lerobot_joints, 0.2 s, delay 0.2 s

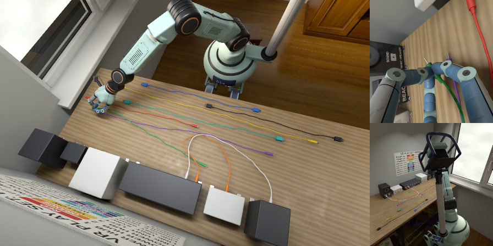R joints 46 35 85 65 0 129, 508 -561 842, 48 -63 -61, -34 51 -79, 0, tips 0 -3 141, 9 3 144, -9 2 144. Torso joints 97. Base. Camera 795 49 1649, -38 -18 -91, -31 95 -6
{"j1.pos": 45.6, "j2.pos": 35.1, "j3.pos": 84.6, "j4.pos": 65.4, "j5.pos": -0.3, "j6.pos": 128.8, "grip.pos": 0, "thumb_x.pos": 0.0, "thumb_y.pos": -3.1, "thumb_z.pos": 140.7, "index_x.pos": 9.3, "index_y.pos": 2.6, "index_z.pos": 143.9, "middle_x.pos": -9.4, "middle_y.pos": 1.7, "middle_z.pos": 143.7, "t1.pos": 96.7, "forward.pos": 0.0, "left.pos": 0.0, "turn_left.pos": 0.0}

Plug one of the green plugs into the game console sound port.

{"j1.pos": 52.5, "j2.pos": 36.3, "j3.pos": 83.6, "j4.pos": 69.3, "j5.pos": 5.8, "j6.pos": 122.1, "grip.pos": 17, "thumb_x.pos": 0.0, "thumb_y.pos": 12.6, "thumb_z.pos": 129.6, "index_x.pos": -20.3, "index_y.pos": -12.2, "index_z.pos": 118.0, "middle_x.pos": 20.9, "middle_y.pos": -11.8, "middle_z.pos": 117.8, "t1.pos": 96.7, "forward.pos": 0.1, "left.pos": 0.0, "turn_left.pos": 0.0}
